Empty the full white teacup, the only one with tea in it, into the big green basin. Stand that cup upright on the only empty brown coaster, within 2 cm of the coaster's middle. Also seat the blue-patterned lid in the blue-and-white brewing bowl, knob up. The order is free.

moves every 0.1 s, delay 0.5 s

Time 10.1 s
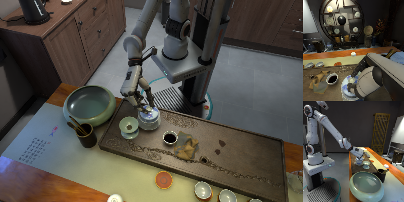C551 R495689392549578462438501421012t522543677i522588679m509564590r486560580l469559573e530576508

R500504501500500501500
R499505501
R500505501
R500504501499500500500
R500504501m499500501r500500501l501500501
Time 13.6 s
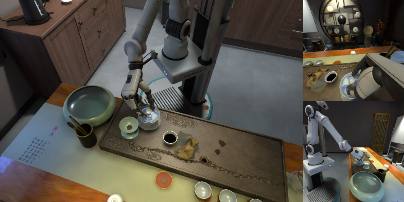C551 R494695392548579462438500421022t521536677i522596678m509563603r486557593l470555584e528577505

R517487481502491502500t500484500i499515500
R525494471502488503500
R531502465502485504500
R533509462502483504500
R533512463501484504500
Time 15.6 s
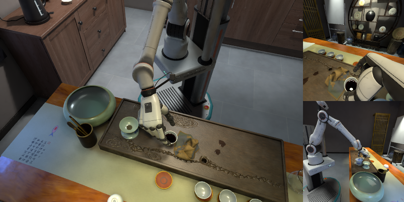C551 R518701365550586488475500403054t521515677i521618678m509562606r486557594l470555584e523585482

R500507501
R500502501
hold
hold
Rt500504500i500499500
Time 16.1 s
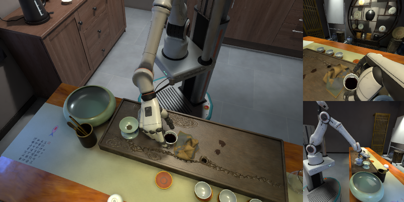C551 R518708365550586487475500403054t521515677i521618678m509562606r486557594l470555584e521587478

Rt500509500i500495500
Rt500508500
Ri500495500
Rt500503500i500495500
Rt500503500i500495500
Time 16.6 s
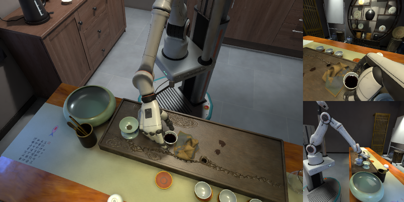C551 R518711365550586487475500403054t521515677i521618678m509562606r486557594l470555584e521588477

Rt500504500i500495500
Rt500505500i500495500
Rt500505500i500495500
Rt500501500i500499500
Rt500505499i501495499m500500498r500500499l500501499
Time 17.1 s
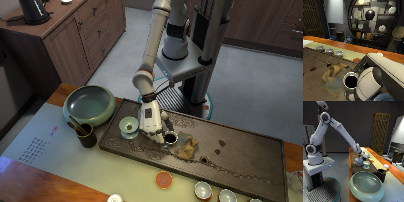C551 R518711365550586487475500403042t521523677i521611678m509562606r486557594l470555584e521588477

Rt500509499i501492499m500499495r500500496l501501496
Rt501511498i501490499
R500494501m500500495r500500496l501501496
R500488501t501511498i501489498m500500495r500500496l501501496
R500479501r500501496
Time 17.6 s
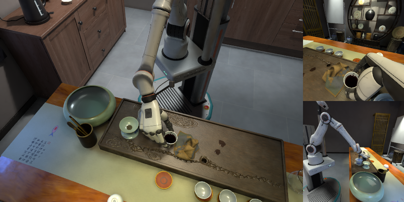C551 R518711365550586487475500403036t521527677i521606678m509562606r486557594l470555584e521588477

R500470501m500500496r500501496l500501497
R498462503m500500496r500501496l500501497
R495456505500501501500
R488459509500502500500m500501496r500501496l500501497
R480465512501503500500
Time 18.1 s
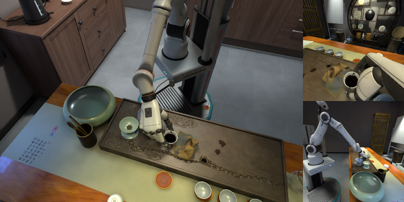C551 R518709365550586487475500403034t521528677i521605678m509561598r486557588l470557579e521587478

R471475517501505500500
R463484522500506500500m500502498r499502499l500501499
R457493526500507499500
R454499527501508500500
R454503527501508500500
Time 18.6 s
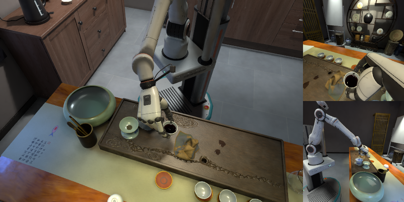C551 R516689367549586485472499404034t521528677i521605678m509561592r486558582l469558574e525581489

R455503527500508500500
R453503528500509500500
R453502528501509501500
R455503527501508501500
R454503527501508501500
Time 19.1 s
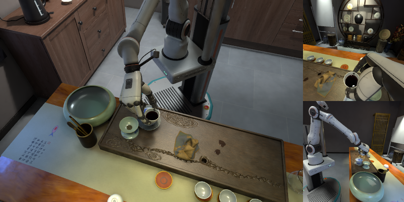C551 R495682378547586479460499408035t521528677i521605678m509564589r485560580l469560572e525579499

R454503527501509500500
R454502527501509500500
R454502527501509501500
R454503527500509501500
R455503527500509501500
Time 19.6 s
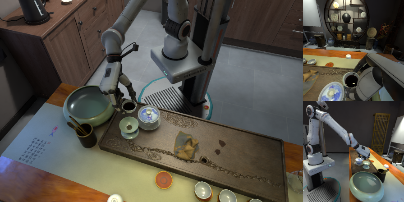C551 R470683392543586472446499416035t521528677i521605678m509564589r485560580l469560572e522579502

R454502527501509501500
R454503527501509501500
R455504526500509501500
R461507524500508501500
R466509521501507501500
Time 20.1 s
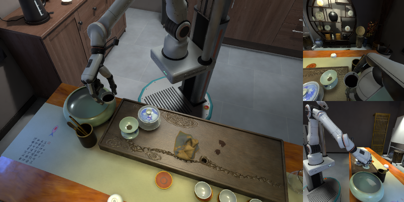C551 R445685406539585465433500426035t521528677i521605678m509564589r485560580l469560572e515580504

R475513514501505501500
R486516508
R494517504500501501500
R499515502
R501510501
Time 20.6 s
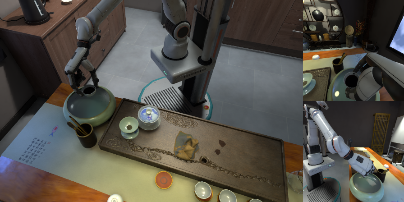C551 R421688420533585460422500437035t521528677i521605678m509564589r485560580l469560572e506583505

hold
hold
hold
R501499500500501500500
hold
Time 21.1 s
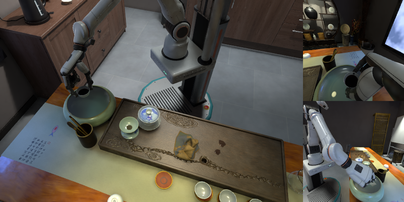C551 R413696425531586459420500441035t521528677i521605678m509564589r485560580l469560572e499586504

hold
hold
hold
hold
R501499500502500502500
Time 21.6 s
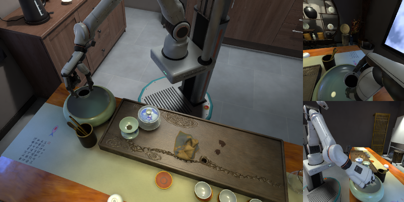C551 R413697425530586459419500441035t521528677i521605678m509564589r485560580l469560572e499586504

R502498500505500504500
R502498499508500506500
R502498499511500508500
R503498498513500509500
R503497498514500510500
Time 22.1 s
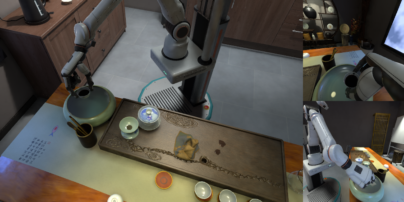C551 R413697424530586459419500441035t521528677i521605678m509564589r485560580l469560572e499586504

R503497497514500511500
R503497497513499510500
R503498498512499509500
R502498499511500509500
R502499498510500508500
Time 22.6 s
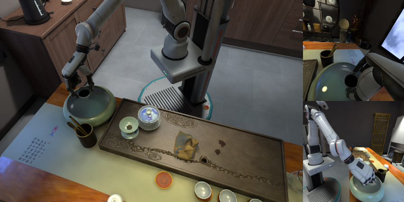C551 R414697424520594473419500442035t521528677i521605678m509564589r485560580l469560572e505583502

R503499498510500507500
R502499499510500507500
R502499499511500508500
R503500498512500509500
R503500498512500509500
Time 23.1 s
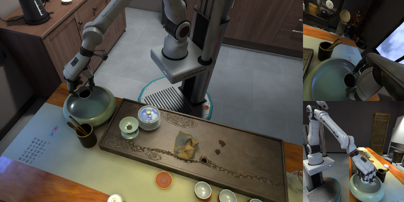C551 R414697424503600496419500441035t521528677i521605678m509564589r485560580l469560572e511582500

R502500499513500510500
R502501499514500510500
R503501498514500510500
R503501498514500511500
R502501498514500511500
